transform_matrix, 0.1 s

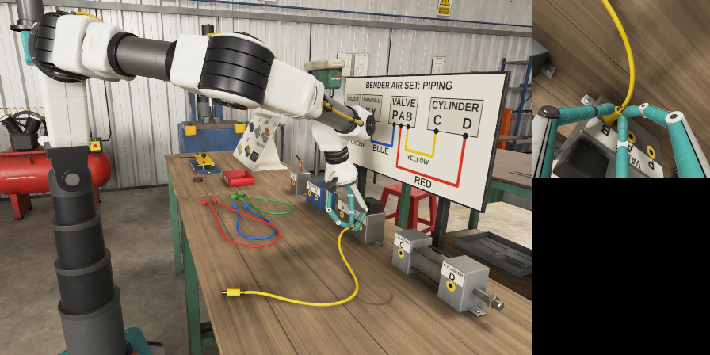R 622 -432 46, 31 -2 -95, 5 100 -1, 5, tips 0 -16 196, 5 3 199, -2 4 199. Camera -56 -1014 419, 54 80 -27, 83 -56 0
matrix: -0.948 0.045 0.315 0.622 0.040 0.999 -0.024 -0.432 -0.316 -0.010 -0.949 0.046; gripper: 0.005; thumb: 0.000 -0.016 0.196; index: 0.005 0.003 0.199; middle: -0.002 0.004 0.199

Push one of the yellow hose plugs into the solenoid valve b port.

matrix: -0.941 0.038 0.335 0.636 0.033 0.999 -0.022 -0.434 -0.336 -0.010 -0.942 0.048; gripper: 0.060; thumb: 0.000 0.015 0.183; index: -0.040 -0.023 0.169; middle: 0.040 -0.024 0.169
